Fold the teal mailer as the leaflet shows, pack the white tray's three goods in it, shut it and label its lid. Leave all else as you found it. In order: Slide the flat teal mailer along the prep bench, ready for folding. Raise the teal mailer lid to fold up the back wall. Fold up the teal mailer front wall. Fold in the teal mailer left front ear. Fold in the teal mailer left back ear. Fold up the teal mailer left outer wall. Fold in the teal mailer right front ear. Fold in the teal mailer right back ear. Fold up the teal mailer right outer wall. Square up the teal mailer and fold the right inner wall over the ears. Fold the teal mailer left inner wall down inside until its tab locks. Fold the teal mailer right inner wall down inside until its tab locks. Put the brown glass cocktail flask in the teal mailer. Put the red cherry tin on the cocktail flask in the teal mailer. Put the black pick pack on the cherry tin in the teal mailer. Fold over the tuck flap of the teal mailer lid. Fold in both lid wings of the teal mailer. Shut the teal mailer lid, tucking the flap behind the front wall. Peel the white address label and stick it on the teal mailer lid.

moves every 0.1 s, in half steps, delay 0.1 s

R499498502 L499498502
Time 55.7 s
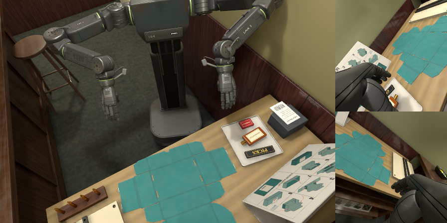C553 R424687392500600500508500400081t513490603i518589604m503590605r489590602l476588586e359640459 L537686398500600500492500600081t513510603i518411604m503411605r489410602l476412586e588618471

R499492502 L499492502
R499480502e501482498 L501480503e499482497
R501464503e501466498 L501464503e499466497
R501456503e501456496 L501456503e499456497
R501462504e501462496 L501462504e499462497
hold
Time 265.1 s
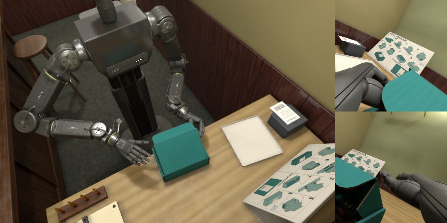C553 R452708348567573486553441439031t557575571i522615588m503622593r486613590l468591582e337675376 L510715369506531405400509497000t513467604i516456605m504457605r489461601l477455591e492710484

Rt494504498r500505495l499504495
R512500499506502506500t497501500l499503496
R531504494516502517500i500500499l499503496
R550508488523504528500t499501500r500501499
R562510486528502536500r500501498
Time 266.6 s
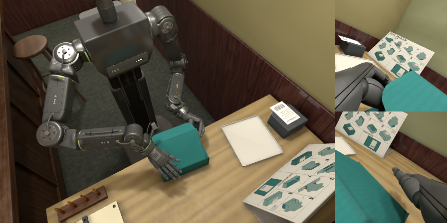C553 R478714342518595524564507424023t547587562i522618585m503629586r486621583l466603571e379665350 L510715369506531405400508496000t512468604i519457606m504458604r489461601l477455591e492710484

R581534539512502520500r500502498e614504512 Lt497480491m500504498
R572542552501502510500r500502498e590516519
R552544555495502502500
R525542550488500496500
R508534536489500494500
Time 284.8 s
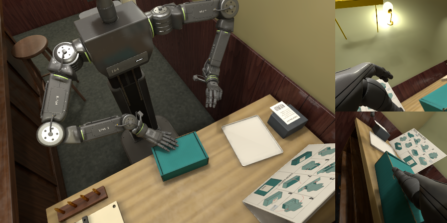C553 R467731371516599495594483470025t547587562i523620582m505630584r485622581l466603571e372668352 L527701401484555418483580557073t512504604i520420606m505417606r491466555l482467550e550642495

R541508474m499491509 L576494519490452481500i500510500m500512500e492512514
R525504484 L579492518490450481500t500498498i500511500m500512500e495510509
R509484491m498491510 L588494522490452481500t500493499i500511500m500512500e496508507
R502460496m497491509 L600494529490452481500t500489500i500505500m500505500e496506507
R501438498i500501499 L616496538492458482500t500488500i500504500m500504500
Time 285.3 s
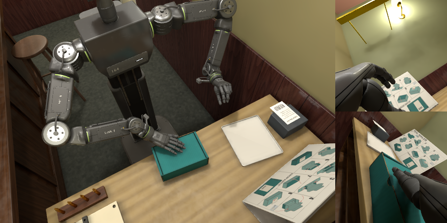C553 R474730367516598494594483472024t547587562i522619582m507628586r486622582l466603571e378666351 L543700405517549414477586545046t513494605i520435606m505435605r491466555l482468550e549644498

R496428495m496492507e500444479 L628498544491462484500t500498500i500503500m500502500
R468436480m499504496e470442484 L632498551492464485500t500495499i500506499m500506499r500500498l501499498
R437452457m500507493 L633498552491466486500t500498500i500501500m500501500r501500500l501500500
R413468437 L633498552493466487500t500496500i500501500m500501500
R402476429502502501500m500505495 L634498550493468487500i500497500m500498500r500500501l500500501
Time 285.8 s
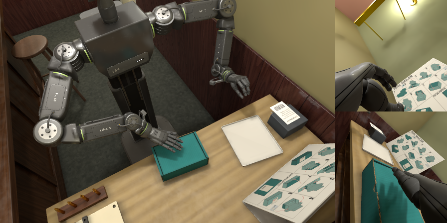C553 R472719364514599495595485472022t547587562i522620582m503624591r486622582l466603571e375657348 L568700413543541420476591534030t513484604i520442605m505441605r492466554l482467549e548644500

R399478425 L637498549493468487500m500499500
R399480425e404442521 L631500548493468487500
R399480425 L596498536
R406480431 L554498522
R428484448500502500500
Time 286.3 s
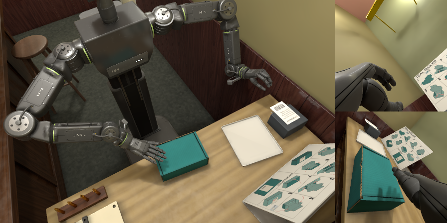C553 R453715349513599496595486471025t547587562i522620582m503629586r486622582l466603571e355647351 L594700422561534428478594525030t513482604i520439605m505440605r492466555l482467550e549645498

hold
L500498500500498500500
hold
L500500500
hold
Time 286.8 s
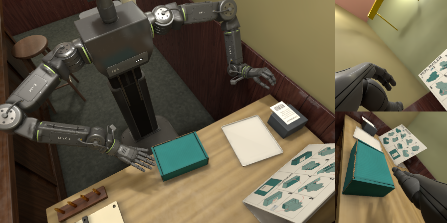C553 R444713343514599496594486470025t547587562i522620582m503629586r486622582l466603571e348642354 L597699423563533430478594524030t513482604i520439605m505440605r492466555l482467550e549645497

hold
L496502503
R497498501e500502500 L497508501e499514502
Re497506501 L497518501e499524502
Re495512502 L497528501e499534502
Re495516502 L499536502e500540500
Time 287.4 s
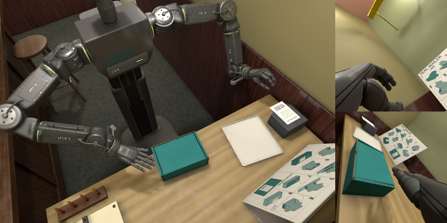C553 R444713343513599496594486470025t547587562i522620582m503629586r486622582l466603571e348642354 L597701423563533430478594524030t513482604i520439605m505440605r492466555l482467550e549647497

Re492520502 L499542502e501546498
Re492522502 L497548501e501552498
Re491526504 L497550501e500556500
Re491526504 L497552501e500556500
Re491528504 L497552501e501556498
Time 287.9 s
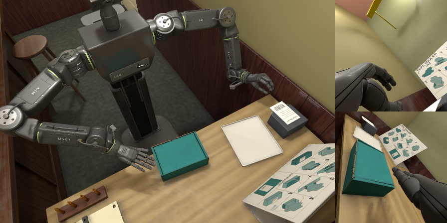C553 R444713343513599496594486470025t547587562i522620582m503629586r486622582l466603571e346646355 L597709423563533430478594524030t513482604i520439605m505440605r492466555l482467550e549656497

Re493528505 L497550501e501554498
Re493526505 L497544501e501548498
R499500502e495524504 L499538502e500542500
Re496518503 L499530502e500534500
L499520502e501524498
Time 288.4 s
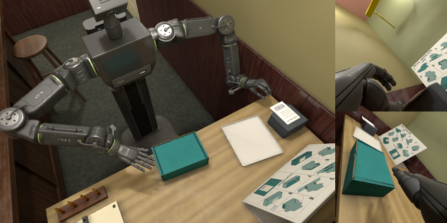C553 R444713343513599496594486470025t547587562i522620582m503629586r486622582l466603571e344651356 L597719423563533430478594524030t513482604i520439605m505440605r492466555l482467550e549665497

Le501514498
hold
L497500501
hold
hold
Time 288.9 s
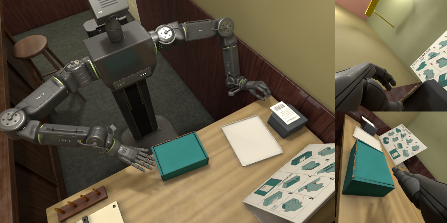C553 R444713343513599496594486470025t547587562i522620582m503629586r486622582l466603571e344653356 L597722423563533430478594524030t513482604i520439605m505440605r492466555l482467550e549668497

L512504486497500496500
L525508470
L536510458496500495500e507536458
L539510453496498495500e504540459
L536508458e501538464
L532504463e500534470
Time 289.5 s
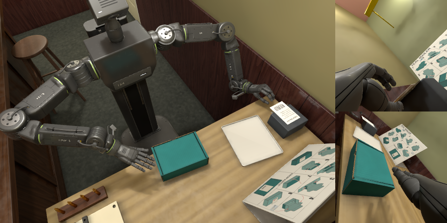C553 R444713343513599496594486470025t547587562i522620582m503629586r486622582l466603571e344653356 L602723418564530429480595522030t513482604i520439605m505440605r492466555l482467550e550672492

L529502468
L524500472
L518500480
L508498489
hold
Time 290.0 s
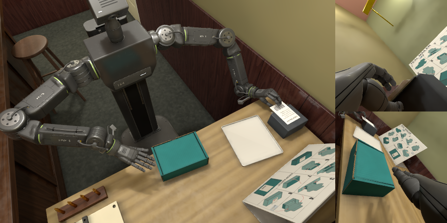C553 R444713343513599496594486470025t547587562i522620582m503629586r486622582l466603571e344653356 L608724411565529430481596522030t513482604i520439605m505440605r492466555l482467550e550677487

hold
hold
Lt500495500i500504500m500505500
hold
Lt500495500i500504500
Lt500496500i500504500m500505500
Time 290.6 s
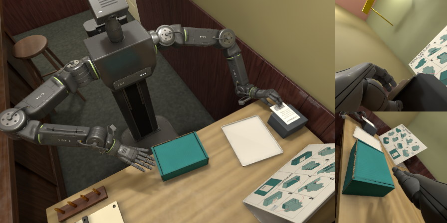C553 R444713343513599496594486470025t547587562i522620582m503629586r486622582l466603571e344653356 L609724411565529430481596522024t513479604i520442605m505443605r492466555l482467550e550677487

Lt500496500i500504500m500505500
Lt500496500i500504500m500505500
Lt500496500i500504500m500505500
Lt500496500i500504500m500505500
Lt500496500i500504500m500505500
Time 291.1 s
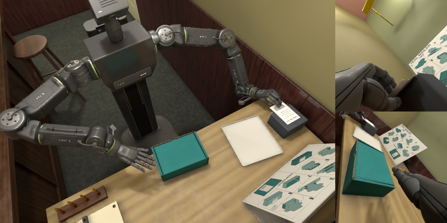C553 R444713343513599496594486470025t547587562i522620582m503629586r486622582l466603571e344653356 L609724411565529430481596522012t513473604i520447605m505450605r492466555l482467550e550677487

Lt500496500i500505500m500505500
Lt500495500i500505500m500500499
Lt500495500i500505500m500499499
Lt500495500i500501500
Lt500499499i499502499m500502499
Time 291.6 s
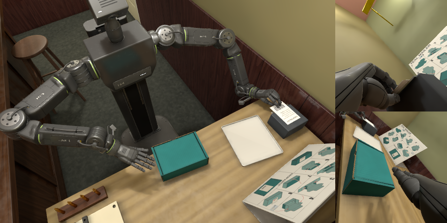C553 R444713343513599496594486470025t547587562i522620582m503629586r486622582l466603571e344653356 L609724411565529430481596522002t513467605i520453606m505452605r492466555l482467550e550677487

Lt500495498i499504498m500505499r500500499l500500499
Lt500494497i499506498m500506498r500500497l501500498
hold
Ll501500498
Lr500500498l500500498
Lr500500498l500500498
Lr500500498l500500498
L496490503t501495498r500500498l500500498
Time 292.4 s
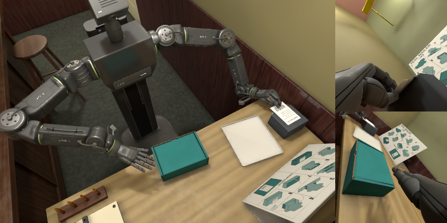C553 R444713343513599496594486470025t547587562i522620582m503629586r486622582l466603571e344653356 L609724410565529430481596521000t513464603i520453606m506453605r492466551l482467546e550677486

L496474503
L496450503r500500498l500499498
L497428501
L496408498
L495394493t500494498i499503499r500499499l500499499
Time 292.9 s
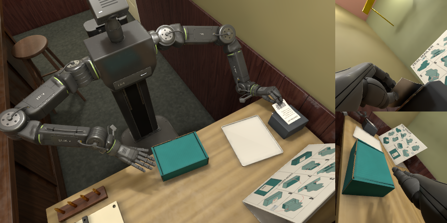C553 R444713343513599496594486470025t547587562i522620582m503629586r486622582l466603571e344653356 L609717410565529430480596522000t513464603i520455605m506454605r492466549l482466544e550674490

L476398482498502499500
L445414472
L409438462498504499500
L382462457500506500500r500499499
L366480453500506500500
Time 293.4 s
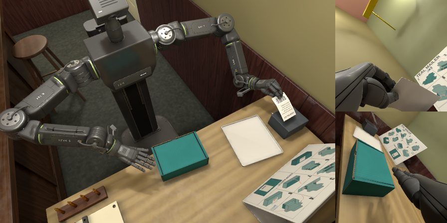C553 R444713343513599496594486470025t547587562i522620582m503629586r486622582l466603571e344653356 L601700406565529429480596521000t513464604i520455605m506454605r492465548l482465543e549665498

L362492453500506500500
L357498453498506499500
L357500453498506499500
L357500453498506499500
L357500453500506500500
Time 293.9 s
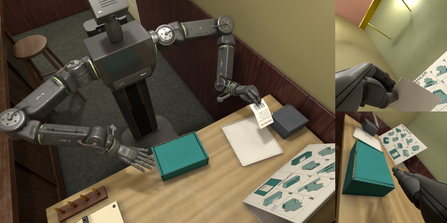C553 R444713343513599496594486470025t547587562i522620582m503629586r486622582l466603571e344653356 L574699396562529427481596522000t513464604i520455605m506454605r492465547l482465543e550667496

L357500453500506500500
L358500451500508500500e498568444
L358500451e488590450
L359500453500506500500e474610452
L360500456500506500500e460622449
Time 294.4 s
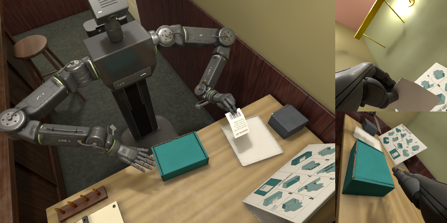C553 R444713343513599496594486470025t547587562i522620582m503629586r486622582l466603571e344653356 L546699386559529425482596523000t513464604i520455605m506454605r492465547l482465543e550677487

L360500456e449628447
L361498454498506499500e432634445
L361498454e411638445
L364498454498506499500e393638449
L365500455e374632452
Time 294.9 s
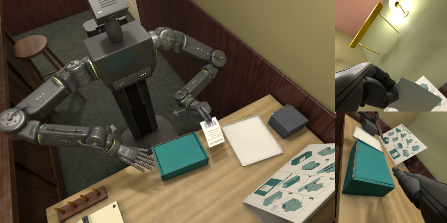C553 R444713343513599496594486470025t547587562i522620582m503629586r486622582l466603571e344653356 L519699377557529423483596524000t513464604i520455605m506454605r492465547l482465543e540702477

L374502455500504500500e364618458
L385504456e362600462
L397508456e366580466
L406510456e382558461
L410510456e401540456
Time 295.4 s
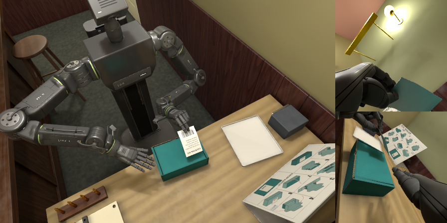C553 R444713343513599496594486470025t547587562i522620582m503629586r486622582l466603571e344653356 L496700367556529422484596524000t513464604i520455605m506454605r492465547l482465543e514725468

L413512455e403530457
L427508463e415524468
L453506477e442514482
L475502491e470508493
L494500499499502502500
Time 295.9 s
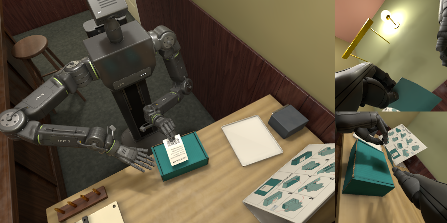C553 R443713342514599496594486470025t547587562i522620582m503629586r486622582l466603571e344653356 L481702360556529422484596524000t513464604i520455605m506454605r492465547l482465543e496732461

hold
hold
L501498503
hold
hold
L503500504
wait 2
